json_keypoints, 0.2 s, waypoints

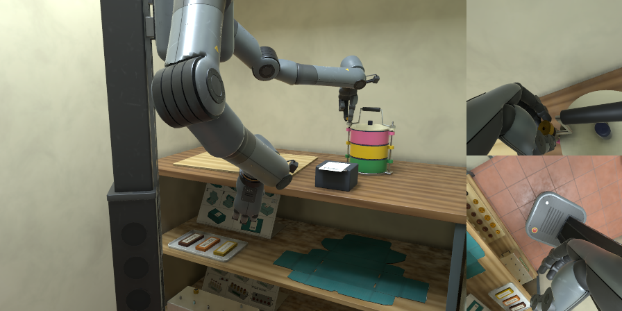R 189 -6 887, 14 92 -36, -29 -31 -91, 35, tips 17 21 124, 26 72 125, 6 73 124, -15 73 121. L 680 485 1047, 0 0 -100, -27 -96 0, 17, tips 16 -28 123, 25 -63 124, 6 -60 124, -14 -43 57. Base. Camera -8 -1023 1244, 14 97 -21, 99 -15 -1
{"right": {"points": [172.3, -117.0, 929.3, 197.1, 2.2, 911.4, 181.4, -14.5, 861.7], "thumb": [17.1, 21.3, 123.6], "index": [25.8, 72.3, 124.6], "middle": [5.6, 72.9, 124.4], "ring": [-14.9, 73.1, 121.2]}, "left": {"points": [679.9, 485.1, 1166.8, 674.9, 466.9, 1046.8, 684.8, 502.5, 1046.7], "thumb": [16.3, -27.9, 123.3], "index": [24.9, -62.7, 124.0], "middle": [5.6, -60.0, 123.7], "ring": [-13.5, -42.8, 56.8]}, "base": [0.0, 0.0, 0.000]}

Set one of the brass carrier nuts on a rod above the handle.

{"right": {"points": [173.0, -116.8, 929.2, 197.7, 2.4, 911.3, 182.0, -14.3, 861.7], "thumb": [17.1, 21.0, 123.6], "index": [25.8, 72.5, 124.6], "middle": [5.6, 72.9, 124.3], "ring": [-15.3, 73.0, 121.2]}, "left": {"points": [681.2, 485.7, 1166.6, 675.9, 467.8, 1046.7, 685.6, 502.5, 1046.5], "thumb": [16.3, -26.6, 123.3], "index": [24.9, -63.6, 124.0], "middle": [5.6, -61.0, 123.8], "ring": [-13.5, -42.9, 56.8]}}
